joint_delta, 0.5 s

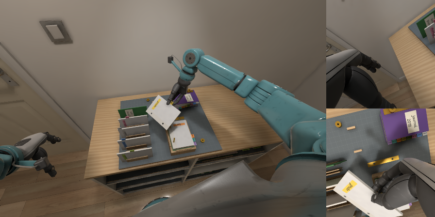R joints 55 42 -48 81 80 -95 99, 485 -220 206, -27 79 -55, 18 -51 -84, 0, tips 15 39 124, 24 54 126, 6 54 125. L joints 15 32 -14 138 21 -102 33, 400 237 236, 0 0 -100, -100 0 0, 96, tips 15 12 123, 21 -106 124, 4 -106 125. Torso joints 373. Base. Head -23 50. Camera 118 -30 664, 59 -25 -77, -39 -92 0

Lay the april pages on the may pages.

R123694684614748772477500t502516494i498492496m499493496 L500500500500499500500500 B500500500 E500500
